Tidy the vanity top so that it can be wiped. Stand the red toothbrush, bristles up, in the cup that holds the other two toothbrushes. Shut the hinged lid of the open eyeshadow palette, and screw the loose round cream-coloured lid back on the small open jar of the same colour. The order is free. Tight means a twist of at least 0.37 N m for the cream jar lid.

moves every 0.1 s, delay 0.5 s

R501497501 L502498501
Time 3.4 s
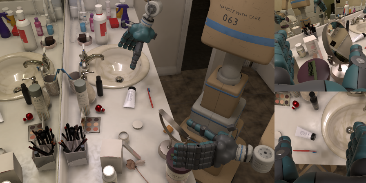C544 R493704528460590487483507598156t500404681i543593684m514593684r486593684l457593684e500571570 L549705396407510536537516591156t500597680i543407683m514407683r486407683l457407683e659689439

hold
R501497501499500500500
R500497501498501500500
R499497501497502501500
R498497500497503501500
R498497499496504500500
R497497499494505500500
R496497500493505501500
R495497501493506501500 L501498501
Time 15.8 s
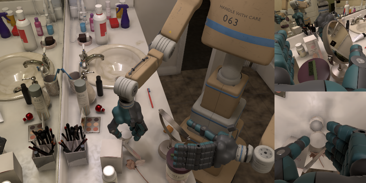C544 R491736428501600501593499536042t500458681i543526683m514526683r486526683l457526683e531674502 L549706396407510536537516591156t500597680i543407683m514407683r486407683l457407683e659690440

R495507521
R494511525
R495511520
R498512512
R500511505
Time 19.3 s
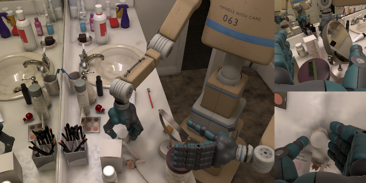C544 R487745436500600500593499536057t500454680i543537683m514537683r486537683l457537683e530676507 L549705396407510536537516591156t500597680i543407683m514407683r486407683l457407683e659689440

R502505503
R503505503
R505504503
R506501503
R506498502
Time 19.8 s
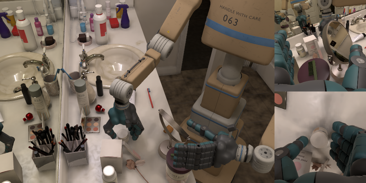C544 R487746435500600500593500536060t500454680i543540683m514540683r486541683l457540683e530676507 L549705396407510536537516591156t500597680i543407683m514407683r486407683l457407683e659689440

R506498502
hold
R502498501
hold
hold
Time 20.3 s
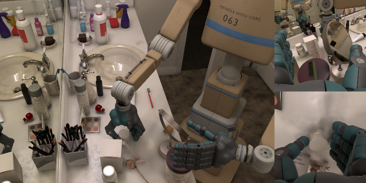C544 R488749436500600500593500536059t500456680i543541683m514541683r486541683l457541683e531678508 L549705396407510536537516591156t500597680i543407683m514407683r486407683l457407683e659689440

hold
hold
hold
hold
hold
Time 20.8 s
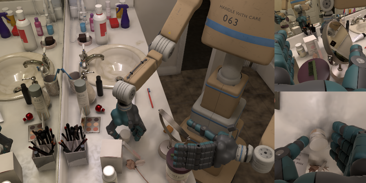C544 R489749436500600500593500536059t500456680i543541683m514541683r486541683l457541683e532678508 L549705396407510536537516591156t500597680i543407683m514407683r486407683l457407683e659689440

R500498500501500503500
R499497499503500505500
R501496499505500508500
R503495499506500512500
R505496499507500513500
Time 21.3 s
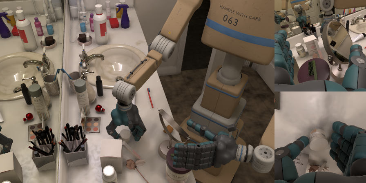C544 R489749436500600500593500536059t500456680i543541683m514541683r486541683l457541683e532678508 L549705396407510536537516591156t500597680i543407683m514407683r486407683l457407683e659689440

R505496500506500512500
R503496500505500509500
R501497501503500505500
R501498501501500502500
R501499502500500501500
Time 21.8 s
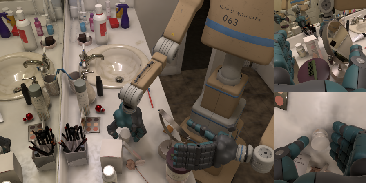C544 R489748436486599507593510536059t500456680i543541683m514541683r486541683l457541683e536679505 L549705396407510536537516591156t500597680i543407683m514407683r486407683l457407683e659689440

hold
hold
Rt500502500i500497500m500497500r500497500l500497500
Rt500505500i500495500m500495500r500495500l500495500
R500498501
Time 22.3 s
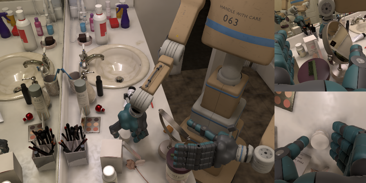C544 R490747435475596514591518537059t500456680i543541683m514541683r486541683l457541683e542679502 L549705396407510536537516591156t500597680i543407683m514407683r486407683l457407683e659689440

Rt500505500i500495500m500495500r500495500l500495500
Rt500505500i500495500m500495500r500495500l500495500
Rt500505500i500495500m500495500r500495500l500495500
Rt500505500i500495500m500495500r500495500l500495500
Rt500499500i500495500m500495500r500501500l500495500
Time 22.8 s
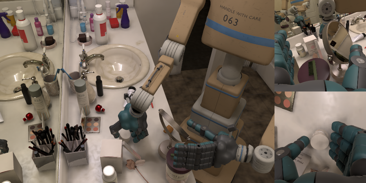C544 R490747435475596513591519537054t500458680i543538683m514538683r486538683l457538683e543680502 L549705396407510536537516591156t500597680i543407683m514407683r486407683l457407683e659689440

Ri500495500m500495500l500495500
Ri500495500m500495500l500495500
Ri500495500m500495500l500495500
Ri500495500m500495500l500495500
Ri500494500m500494500l500494500
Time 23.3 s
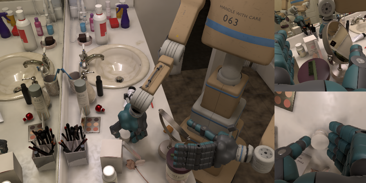C544 R489747435475596513591519537045t500461680i543532684m514532684r486532684l457532684e542679502 L549705396407510536537516591156t500597680i543407683m514407683r486407683l457407683e659689440

Rt500501500m500499500
Ri500494500l500494500
Rt500501500
hold
Rt500501500
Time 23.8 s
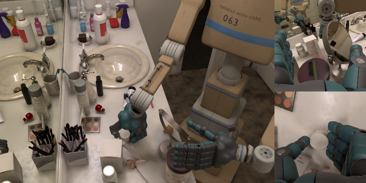C544 R489747435475596513591519537044t500459680i543529684m514529684r486529684l457529684e542679502 L549705396407510536537516591156t500597680i543407683m514407683r486407683l457407683e659689440

Ri500494500l500494500
hold
hold
hold
Ri500494499l500494499
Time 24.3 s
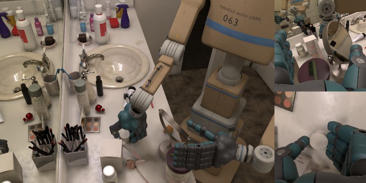C544 R489747435475596513591519537044t500458681i543528684m514528684r486529684l457528684e542679502 L549705396407510536537516591156t500597680i543407683m514407683r486407683l457407683e659689440

Ri500498499m500498499r500498499l500498499
Rt500504499i500497499m500497499r500497499l500497499
Rt500507498i500497499m500497499r500497499l500497499
hold
R501496502
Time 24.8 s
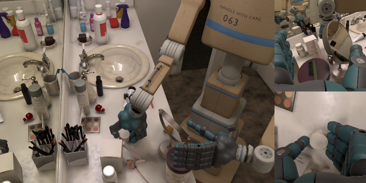C544 R489747435475596513591519537045t500458681i543528684m514528684r486528684l457528684e542679502 L549705396407510536537516591156t500597680i543407683m514407683r486407683l457407683e659689440

R501495502500500499500
R500494502498500496500
R498494503495500492500
R496495505493500488500
R496496505492500486500
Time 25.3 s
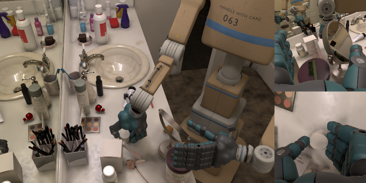C544 R489747435475596513591519537043t500459680i543527684m514527684r486528684l457527684e542679502 L549705396407510536537516591156t500597680i543407683m514407683r486407683l457407683e659689440

R496496503493500487500
R498497503495500490500
R500497502497500495500
hold
hold
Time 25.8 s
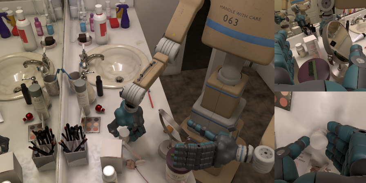C544 R489745436488599506593509536043t500459680i543527684m514527684r486528684l457527684e537679505 L549705396407510536537516591156t500597680i543407683m514407683r486407683l457407683e659689440

hold
R502499500
R502500500
R502500501
R502501501
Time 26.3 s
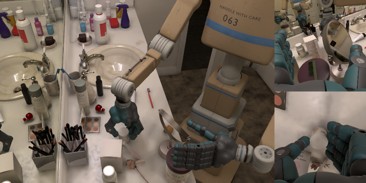C544 R488745437500600500593500536043t500459680i543527684m514527684r486528684l457527684e531678508 L549705396407510536537516591156t500597680i543407683m514407683r486407683l457407683e659689440

R502502501
R501502501
R501502502
R501502502
R501502501
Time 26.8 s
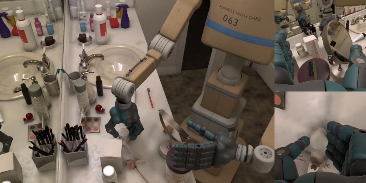C544 R488745436500600500593500536043t500459680i543527684m514527684r486528684l457527684e531678508 L549705396407510536537516591156t500597680i543407683m514407683r486407683l457407683e659689440

hold
hold
hold
R501498501503500500500
R501497500506500500500
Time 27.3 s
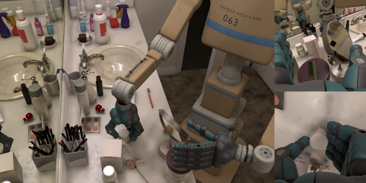C544 R488747436500600500593500536043t500459680i543527684m514527684r486528684l457527684e531678508 L549705396407510536537516591156t500597680i543407683m514407683r486407683l457407683e659689440

R501497498507500500500
R501497498506500500500
R501497499504500501500
R502498500503500501500
R502500501506500501500
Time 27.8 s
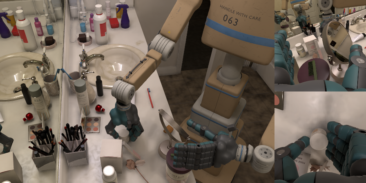C544 R488747436500600503593499536043t500459680i543528684m514528684r486528684l457528684e531677507 L549705396407510536537516591156t500597680i543407683m514407683r486407683l457407683e659689440

R501501500508500501500
R502501501506500500500
R502501503
R502499503
R502499504
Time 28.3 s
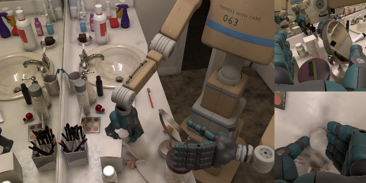C544 R488747435499599512593497535043t500459680i543528684m514528684r486528684l457528684e531671499 L549705396407510536537516591156t500597680i543407683m514407683r486407683l457407683e659690440

hold
hold
hold
hold
hold
